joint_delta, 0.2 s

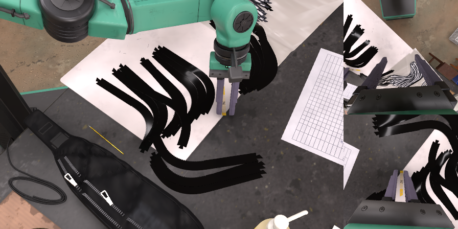R joints 68 24 -70 37 54 -87 -61, 579 -358 17, -5 -27 -96, -97 26 -2, 16. L joints 108 19 -101 100 106 -83 78, 450 -3 175, 0 0 -100, 0 100 0, 80. Torso joints 690. Camera 415 -782 704, 5 53 -85, 99 -15 -4

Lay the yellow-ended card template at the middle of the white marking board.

R504498487494499533412499 L500500500501500500500500
